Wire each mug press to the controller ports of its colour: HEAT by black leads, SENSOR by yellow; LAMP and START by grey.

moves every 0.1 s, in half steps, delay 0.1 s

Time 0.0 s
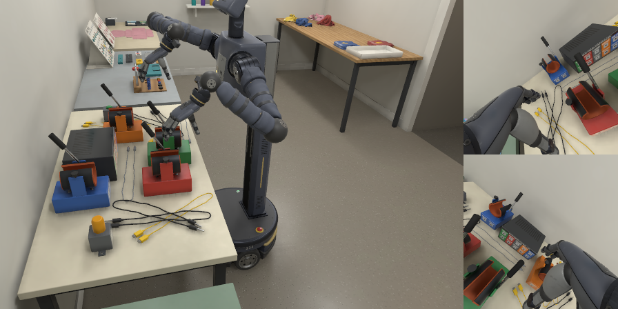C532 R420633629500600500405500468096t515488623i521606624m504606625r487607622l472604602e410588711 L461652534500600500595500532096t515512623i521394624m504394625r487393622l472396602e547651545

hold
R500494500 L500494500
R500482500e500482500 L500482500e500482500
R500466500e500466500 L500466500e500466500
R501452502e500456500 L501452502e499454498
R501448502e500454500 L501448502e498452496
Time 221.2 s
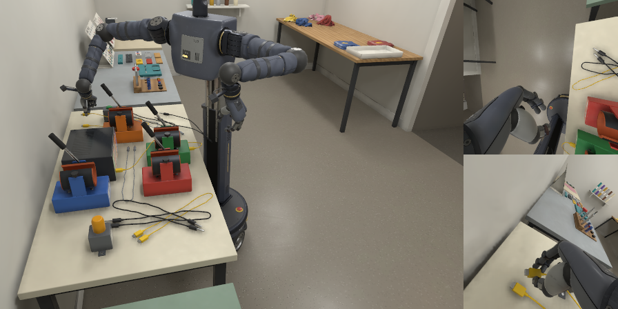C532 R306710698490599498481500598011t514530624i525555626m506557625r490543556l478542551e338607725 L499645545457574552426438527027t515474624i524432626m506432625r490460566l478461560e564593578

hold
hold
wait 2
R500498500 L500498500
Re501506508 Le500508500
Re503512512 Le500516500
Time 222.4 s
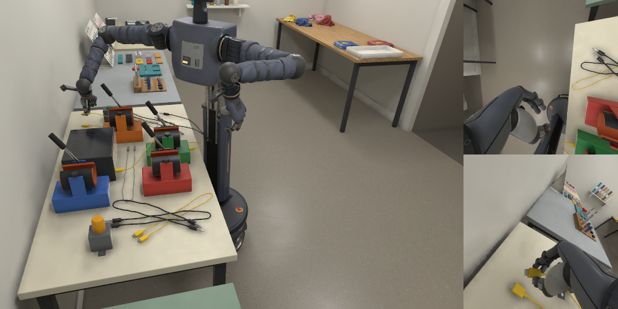C532 R306710698490599498481500598011t514530624i525555626m506557625r490543556l478542551e339611729 L499645545457574552426438527027t515474624i524432626m506432625r490460566l478461560e563599577

Re506524519 Le497528497
Re507526517 Le495528498
Re507526517 Le495528498
Re507528517 Le496522500
R500500500e507530517 Le496514502
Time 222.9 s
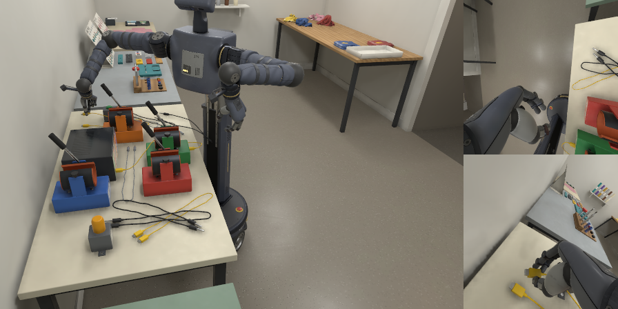C532 R306710698490599498481500598011t514530624i525555626m506557625r490543556l478542551e341618734 L499645545457574552426438527027t515474624i524432626m506432625r490460566l478461560e562607577

Re506528515 L500500500e496508502
R500500500e505522511 Le496504502
R500502500e503516507 Le499500503
Re502510504 L501502502
Ri496486494
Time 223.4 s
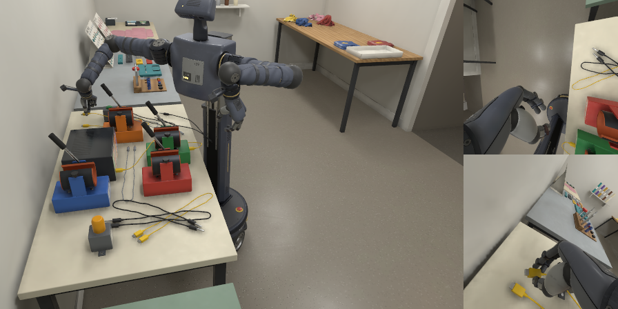C532 R306710698490599498481500598011t514530624i525555626m506557625r490543556l478542551e343625738 L499645545457574552426438527027t515474624i524432626m506432625r490460566l478461560e561609577

hold
hold
hold
R502508484488496498500
R507516466476492495500
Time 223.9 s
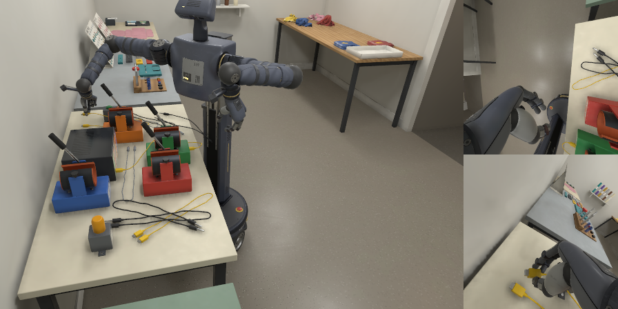C532 R306710697490599497481501598011t514530624i526554626m506557625r490543556l478542551e343625738 L499645545457574552426438527027t515474624i524432626m506432625r490460566l478461560e561609577

R523526453463488490500
R544532450456486489500
R573532466461488491500t505526491i495487494
R595526487473492492500t505528489i494485493m500488494
R594518505485496496500t505531487i494484492m500487493 L502500499
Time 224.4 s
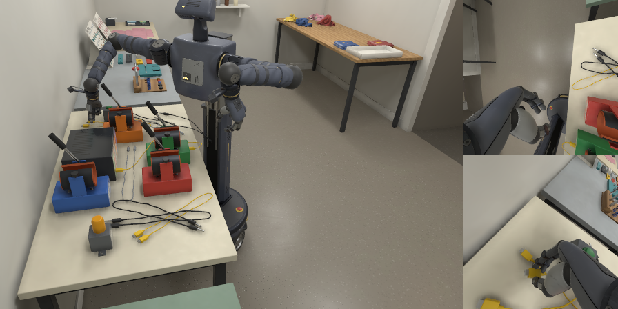C532 R321718686501593463472536589011t514530624i525554626m506557625r490543556l478542551e347622745 L499645545457574552426438527027t515474624i524432626m506432625r490460566l478461560e561609577

R581510517t505529489i495484493m500487494
R570504520503500501500t505526491i497485494m499489495
R560502522507502501500t504523492i497486494m498490495
R556502524512504502500
R560500528514504503500e500506504
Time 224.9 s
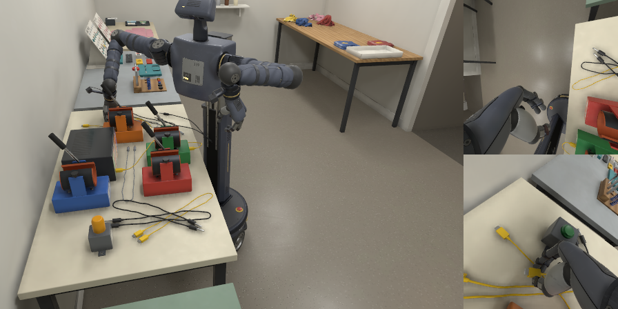C532 R338719690500593464473534590011t515530624i524555626m506557625r490543556l478542551e349619748 L499645545457574552426438527027t515474624i524432626m506432625r490460566l478461560e561609577

R568496536519506505500
R576494544525508507500
R585494555534510507500
R585492561538512507500t503526491i497484494m500489495
R581488556540512507500t503529489i496483493m500487494
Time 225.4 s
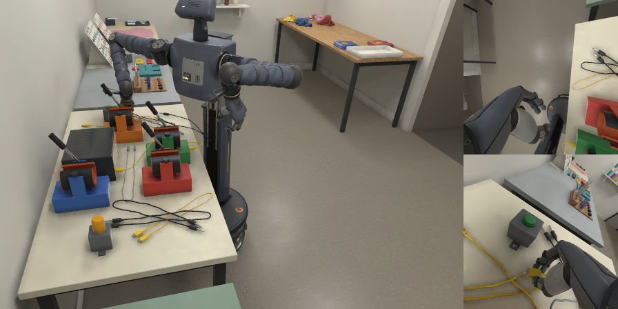C532 R358718703492599487478511597011t515530624i524556626m505556625r490543556l478542551e347622745 L499645545457574552426438527027t515474624i524432626m506432625r490460566l478461560e561609577

R576484544540512507500t504532487i495481492m500486493
R566478513535512505500
R556470478528510503500
R545462443519506503500t502532487i503479491m500489494
R539458420513504501500e478540379
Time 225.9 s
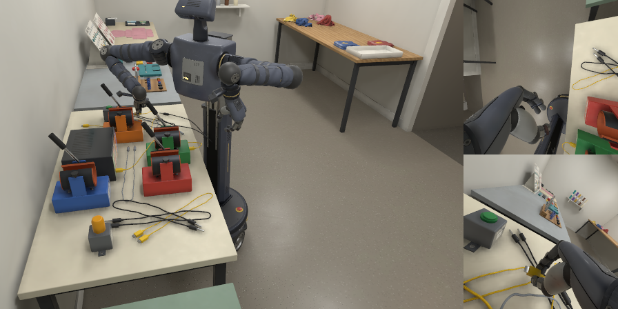C532 R376712708487598518488481597010t517530624i517557626m505554624r490543556l478542551e339636726 L499645545457574552426438527027t515474624i524432626m506432625r490460566l478461560e561609577

R537458405t499532487e480512358
R534458398t502532487i497479492m500487494e487482349
R534460398496500500500e496460356
R533464401491498500500e507442366
R531468406488496497500t500529489i503479492m501490495e518438385
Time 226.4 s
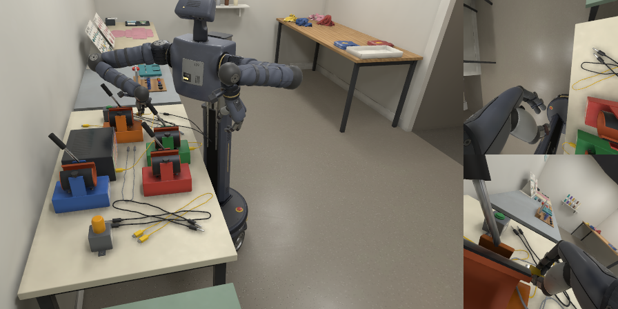C532 R386700680487597519488479597007t521532624i516558627m504550623r490543556l478542551e336633683 L499645544457574552426438527027t515474624i524432626m506432625r490460566l478461560e561609577

R530472408483494496500t497525490i505480492m501494496e517450414
R529474407476494495500t496520493i503481493m501495497e520468437
R530478402469492494500t497519494i497483494m501494497e521472447
R528488399459488492500t498517496i495487496m501494498
R523500396450484489500t499515496i496488496m501495498
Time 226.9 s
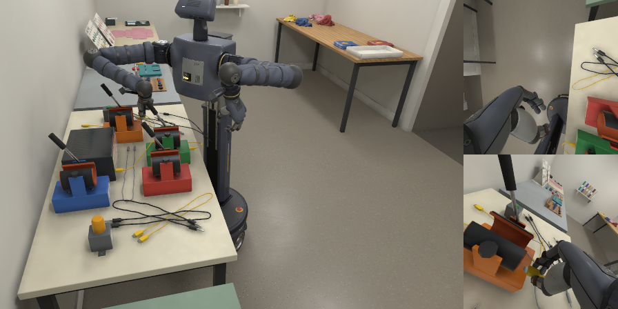C532 R394694653491599494480504598010t517530625i525556627m506553625r490543556l478542551e341624665 L499645545457574552426438527027t515474624i524432626m506432625r490460566l478461560e561609577

R511520404443482485500t499514496
R498542414441482484500t499513497i497489497m500496498
R487562425447484484500t499511497i498490497m500497498e481544552
R480570434457486486500t499509498i498491498m500497499r500500501l501500501
R481560451469490489500t500509498i498493498m500498499r500499502l501499502
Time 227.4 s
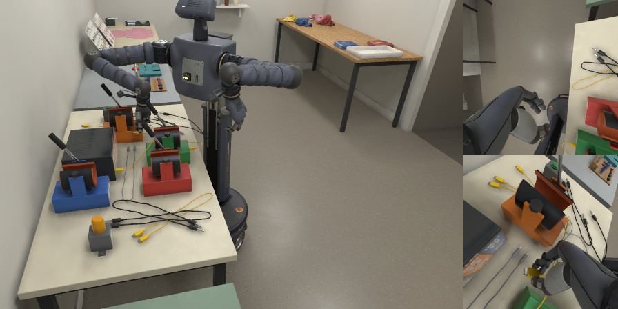C532 R395703630506587452471548583011t515529625i526555627m506554625r490543556l478542551e339628670 L499645545457574552426438527027t515474624i524432626m506432625r490460566l478461560e561609577

R487542471482492493500t501508498r500499503l501499503
R493522488490496498500t503508498r500499504l500499503
Rt502507498l500499503
Ri498495498r500499503
Rt502507499m500499500l501499502
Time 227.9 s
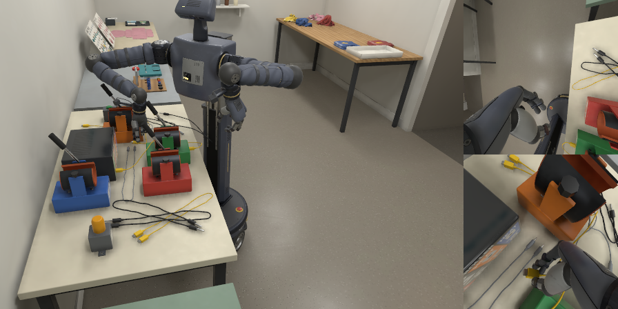C532 R393710624512580442470559575011t514528625i526554627m507553625r490542561l478540555e338634676 L499645545457574552426438527027t515474624i524432626m506432625r490460566l478461560e561609577

R500502500t503510498i498494498m500498499
Rl501500500
Rr500500499l500501499e501494497 L500502500e501494502
Rt503510498e501490497 Le503488501
R500500500e504488498 Le503484501
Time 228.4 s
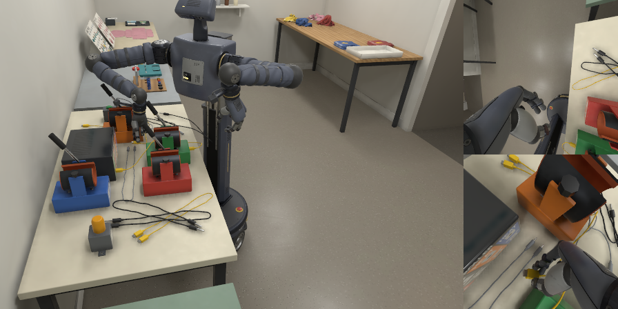C532 R393710624512580442470559575011t514527625i525553626m507552625r490541562l478540556e338633675 L499645545457574552426438527027t515474624i524432626m506432625r490460566l478461560e562608577

Rt502509499i498496499e504488498 Le504480500
Rm499500500r500500501l501500501e504484498 Le505476502
Re505482496 Le505474502
Rt502508498r500500502e505482496 Le504472500
Rm500499500l500499501e505482496 Le503470501
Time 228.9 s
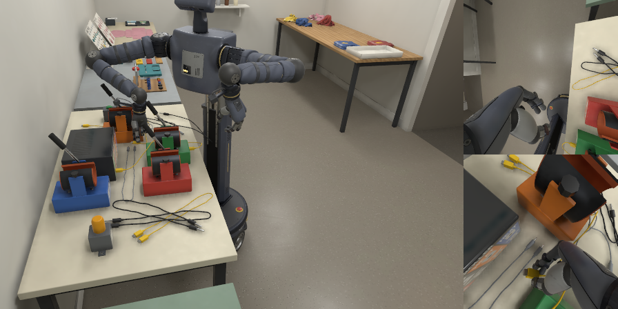C532 R393711624512580442470559575011t514528626i525554627m506553625r490541562l479540556e339629675 L499645545457574552426438527027t515474624i524432626m506432625r490460566l478461560e563603578

Re505482496 Le503472501
Re506482498 Le503474501
Rl500500501e507480497 Le503470501
Rr500500501e507478495 Le502468499
Re507482495 Le502472499
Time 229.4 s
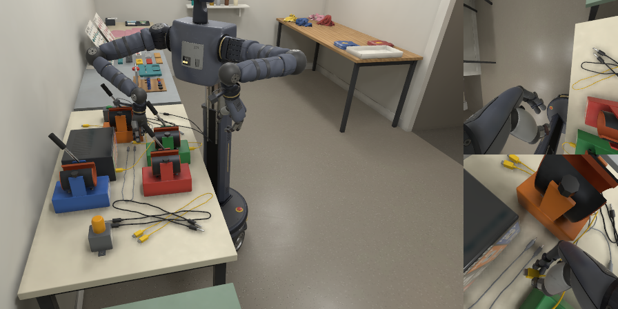C532 R393710623512580442470559575011t514528625i525554627m506553625r490541563l478539558e340624674 L499645545457574552426438527027t515474624i524432626m506432625r490460566l478461560e563595578

Re506486498 Le500478500
R500498500t501507499e504488498 L500498500e500484500
Re502492499 Le500488500
R500498500
hold
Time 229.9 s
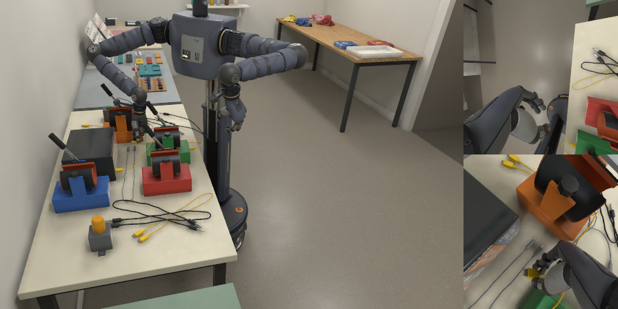C532 R393711624512580442470559575011t514528625i525554627m506553625r490541564l478539558e342621673 L499645545457574552426438527027t515474624i524432626m506432625r490460566l478461560e563589578

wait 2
B500500499
R501498497 L498498501 B500500498
L496498500 B500500496
R501500497 L493498499500502500500 B500500495
R501500497500498500500 L493500499 B500500494
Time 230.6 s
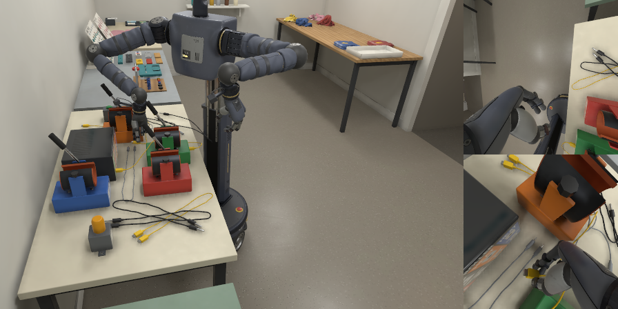C532 R393710624512580442470559575011t514528626i525554627m506553625r490541564l478539558e342621673 L498645544458574552426438527027t515474624i524432626m506432625r490460566l478461560e563589577

R505500496 L494500501 B500500493
R507500495500498500500 L494500501 B500500491
R506500493500498500500 L496500500500502500500 B500500490
R505500491500496500500 L496498500 B500500489
R509498490499496498500 L496498500 B500500489
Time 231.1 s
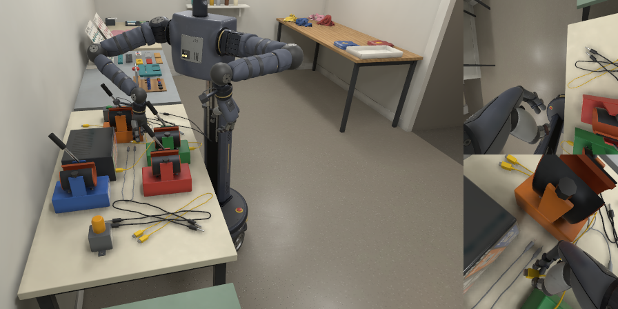C532 R392710625511581442471559576011t514528626i525554627m506553625r490541564l478539558e342621675 L492645544460574554427438530027t515474624i524432626m506432625r490460566l478461560e558589574

R510498489499496498500 L494500501 B500500487
R510500487500496500500 L496500500 B500500486
R510500487500494500500 L495500498500502500500 B500500485
R511500484500494500500 L495498498 B500500485
R513500484500494500500 L496498500 B500500483
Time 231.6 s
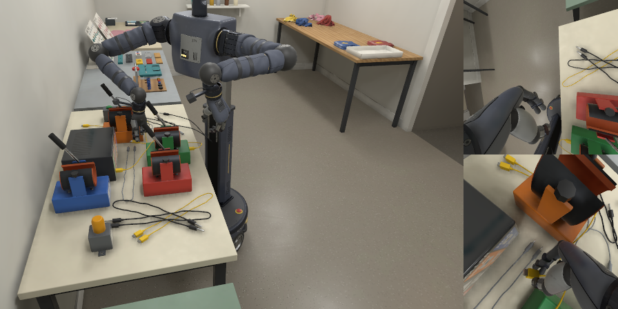C532 R392710625511580442472559576011t514528626i525554627m506553625r490541564l478539558e343622679 L484645543463574556429438535027t515474624i524432626m506432625r490460566l478461560e551589569

R513500484500494500500 L496500500 B500500482
R513498484500494500500 L494500501 B500500481
R514498481500494500500 L496500502500502500500 B500500481
R515500478500492500500 L496498502 B500500480
R516500478500492500500 B500500479
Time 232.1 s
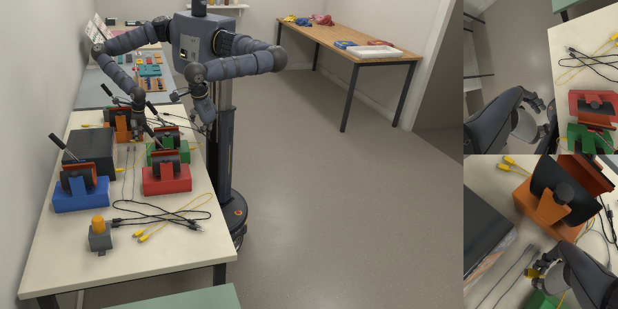C532 R391710626510580441472559576011t514528626i525554627m506553625r490541564l478539558e345622682 L473645542467574559432438540027t515474624i524432626m506432625r490460566l478461560e542588563

R515500478500492500500 L496500500 B500500479
R516500478500492500500 B500500478
R518500477500492500500e511498471 L496500502 B500500477
R518500477500492500500 B500500477
R517500475500492500500 L498500501 B500500477
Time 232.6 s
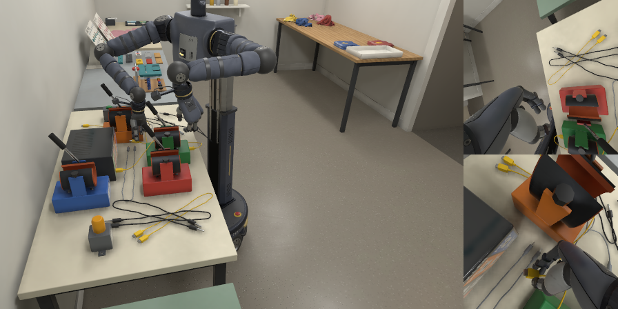C532 R391710627510581442473559576011t514528626i525554627m506553625r490541564l478539558e347623686 L460645543473574562436438545027t515474624i524432626m506432625r490460566l478461560e531588558

R517500475500490500500 L498500501 B500500476
R519498474500490500500 L497498499500502500500 B500500475
R519498474500492500500 L496498500 B500500475
R519500474500490500500 L498500501 B500500475
R521500473500490500500 B500500475
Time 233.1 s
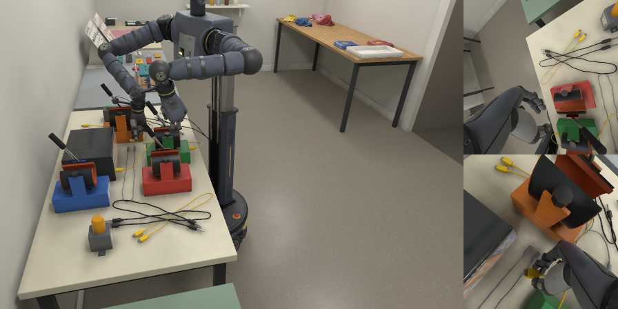C532 R390710627510581442473559577011t514528626i525554627m506553625r490541564l478539558e350624690 L447645545479574564441438552027t515474624i524432626m506432625r490460566l478461560e518588553

R520500472500490500500 B500500475
R520500472500490500500 B500500475
R520500472498490501500 B500500475
R520500472498490501500 L498500501 B500500475
R520498472500490500500 B500500475
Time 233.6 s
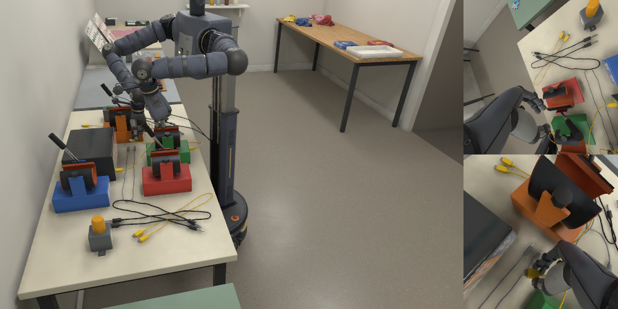C532 R390710627509581441473559576011t514528625i525554627m506553625r490541564l478539558e354625694 L433645548485574566446438557027t515474624i524432626m506432625r490460566l478461560e505588549

R520498472500490500500 B500500475
R519500472500490500500 B500500476
R521500473500490500500 B500500476
R521498473500490500500 L503498501 B500500476
R519500474500490500500 B500500476
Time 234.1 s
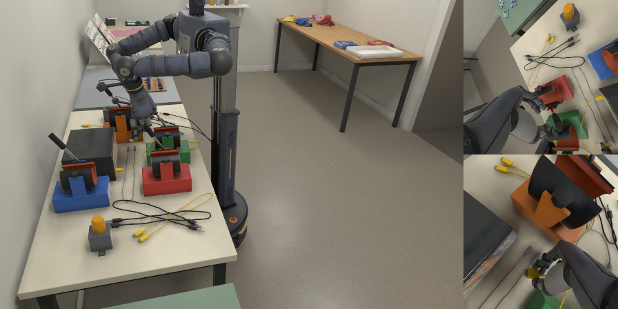C532 R390710627509581442473559576011t514528625i525554627m506553625r490541564l478539558e358626697 L421645552491574567451438562027t515474624i524432626m506432625r490460566l478461560e492588547

R519500474500492500500e511498471 L502500499 B500500477
R519500474500492500500e510496472 L502500499 B500500478
R519498472500490500500 L504500498500498500500 B500500479
R517500473500490500500 B500500479
R517500475500492500500 L502498499 B500500479
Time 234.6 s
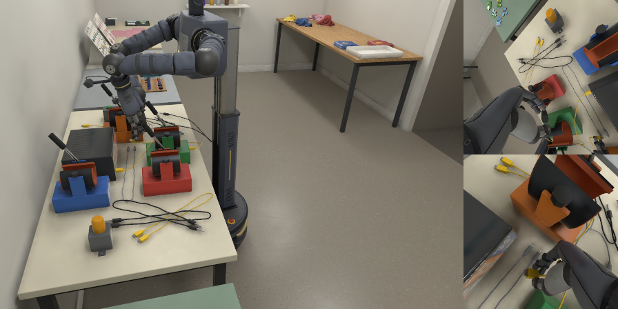C532 R390710627510581442473558576011t514528625i525554627m506553625r490541564l478539558e363626699 L409645558497574567457438566027t515474624i524432626m506432625r490460566l478461560e479588546

R517500479499492498500 L502498499 B500500480
R517498479499492498500 L502500499 B500500481
R516498478498492501500 L504500498 B500500482
R516500478498492501500 L506500498 B500500483
R515500480500494500500 L506500498500498500500 B500500484
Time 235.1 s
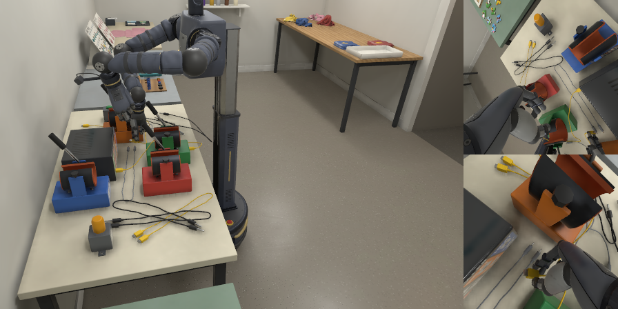C532 R391710627510580441473559576011t514528625i525554627m506553625r490541564l478539558e366626701 L401645562502574567461438568027t515474624i524432626m506432625r490460566l478461560e471588546

R514500481500494500500 L504500498 B500500485
R514500481500494500500 L504500498 B500500486
R513500484500494500500 B500500487
R511498484500494500500 L504500498 B500500487
R509500485500494500500 L506498498 B500500488
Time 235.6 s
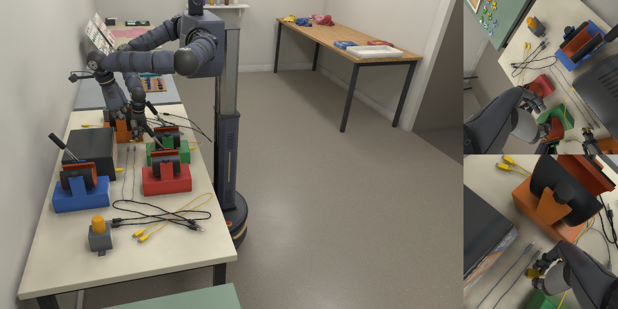C532 R391710626510580441473559576011t514528625i525554627m506553625r490541564l478539558e370627702 L395645565505574567464438570027t515474624i524432626m506432625r490460566l478461560e465589546

R510500487500496500500 L506498498500498500500 B500500490
R511500486500496500500 L506500498 B500500492
R510500489500496500500 L506500498 B500500493
R509500490500496500500 L506500498 B500500493
R508500492500496500500 L504500498500498500500 B500500494
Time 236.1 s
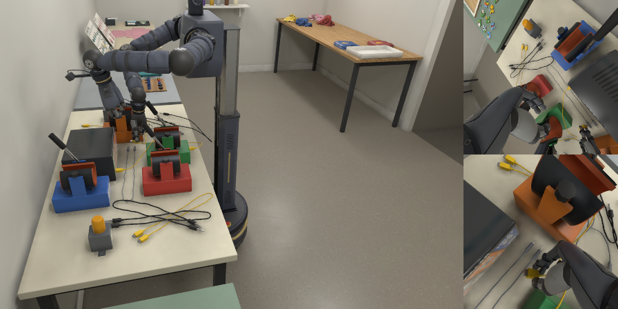C532 R392710625511580442472559576011t514528625i525554627m506553625r490541564l478539558e372627703 L392645568506574567466438571027t515474624i524432626m506432625r490460566l478461560e461589546

R506500493 L504500498 B500500496
R504500494500498500500 L506500498 B500500498
L507498497 B500500499
R504498494500498500500 L506498498500498500500
R501498493 L504500498 B498500500
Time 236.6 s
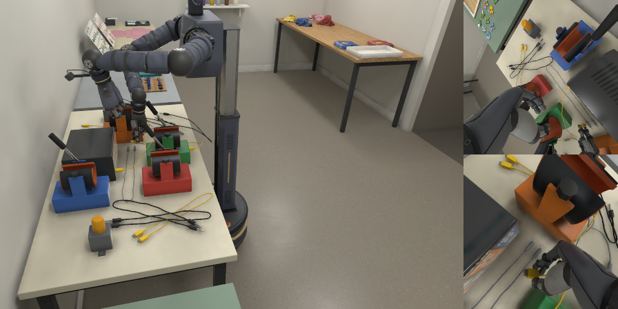C532 R392710624512581442471559576011t514528625i525554627m506553625r490541564l478539558e373627702 L392645568507574567467438571027t515474624i524432626m506432625r490460566l478461560e460589546

R494500492500498500500 L504500498 B495500500
R487500495 B492500500
R482498495 L503498501 B490500500
R478498494 B488500500
R475500493 B486500500
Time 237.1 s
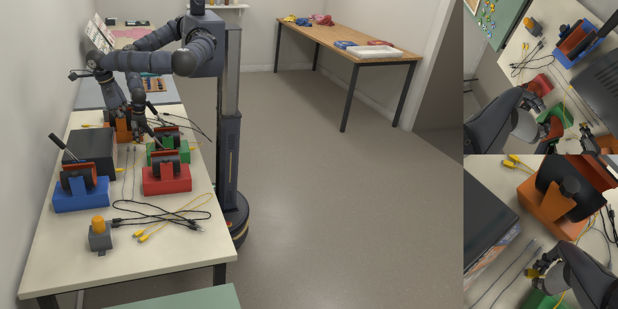C532 R393710623512581442470559575011t514528625i525554627m506553625r490541564l478539558e376627702 L395645568506574567466438571027t515474624i524432626m506432625r490460566l478461560e464589547

R473500492 B485500500
R471498493 B485500500
R473498494 B486500500
R473500494 B487500500
R478500494 B488500500
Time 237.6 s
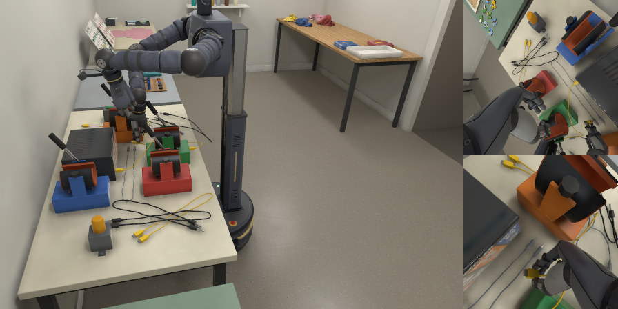C532 R393710624512581442470559575011t514528625i525554627m506553625r490541564l478539558e385627704 L403645571506574567466438571027t515474624i524432626m506432625r490460566l478461560e473589549

R481500495 B490500500
R486500497 B493500500
R490500498 B496500500
hold
L499500498 B500500501
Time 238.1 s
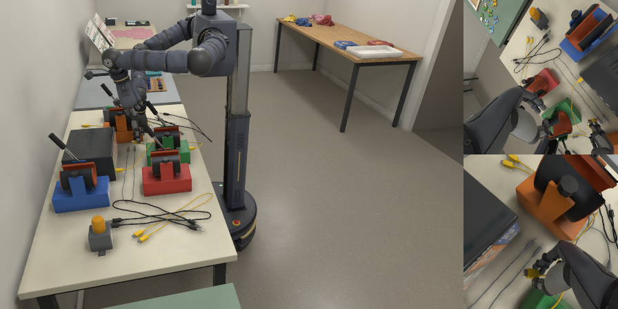C532 R393710624512581442470559575011t514528625i525554627m506553625r490541564l478539558e388626704 L407645572506574567466438571027t515474624i524432626m506432625r490460566l478461560e476589550

B500500502
R499500503 L504500498 B500500503
R500500504 B500500504
R498498505 L504500500500498500500 B500500505
R498500505500502500500 L504500498 B500500505
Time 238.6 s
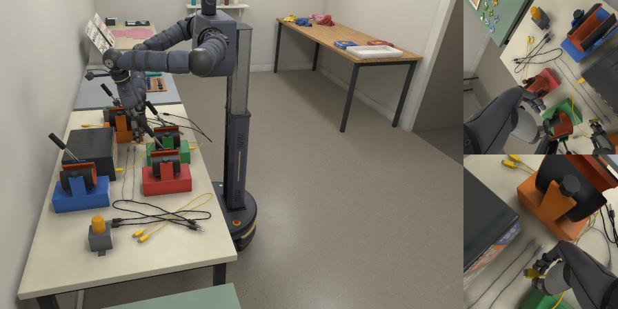C532 R393710623513581442470559575011t514528625i525554627m506553625r490541564l478539558e388626704 L409645571506574567465438571027t515474624i524432626m506432625r490460566l478461560e478589550

R496500506 B500500506
R496500506500502500500 L503500497 B500500507
R494498507 L506498498 B500500508
R495500509500504500500 L506498498 B500500509
R494500511 L504500498500498500500 B500500510
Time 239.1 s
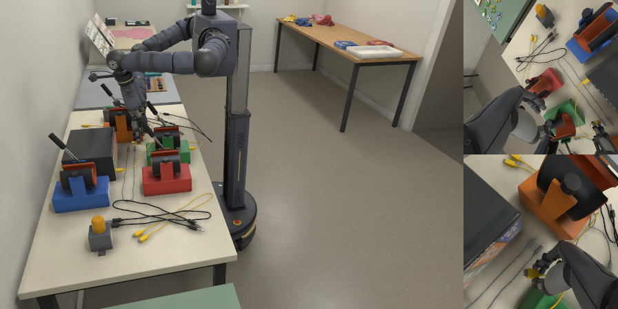C532 R394710622513581442469559575011t514528625i525554627m506553625r490541564l478539558e387626703 L412645568504574567463438570027t515474624i524432626m506432625r490460566l478461560e482590550

R492500512500504500500 L504500498 B500500511
R490500513500504500500 L504500498 B500500511
R491500515500504500500 B500500512
R489498516500504500500 L504500498 B500500513
R487500516500504500500 B500500514
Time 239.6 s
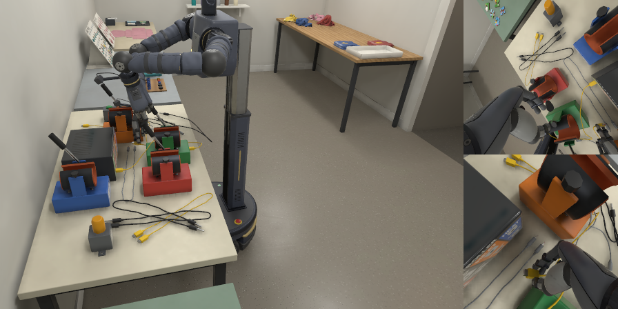C532 R394710622513581442469559575011t514528625i525554627m506553625r490541564l478539558e385626702 L418645565500574567460438568027t515474624i524432626m506432625r490460566l478461560e489590549

R488500518500506500500 L504500498500498500500 B500500515
R488500518500506500500 L504500498 B500500516
R486500519500506500500 L504498500 B500500516
R487500521500506500500 L504498500 B500500517
R486500523500506500500 B500500518
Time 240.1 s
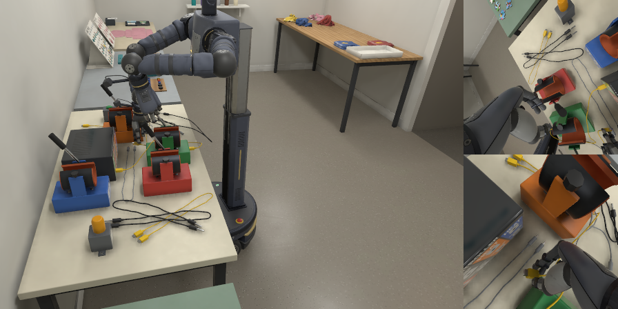C532 R395710621514581442468559574011t514528625i525554627m506553625r490541564l478539558e382625700 L427645560496574567455438565027t515474624i524432626m506432625r490460566l478461560e498590550

R486500523500506500500 L504500498 B500500519
R484500524500506500500 B500500519
R483500525500508500500 L502500499500498500500 B500500519
R483500525500508500500 L502500499 B500500520
R483500525500508500500 L503500501 B500500521
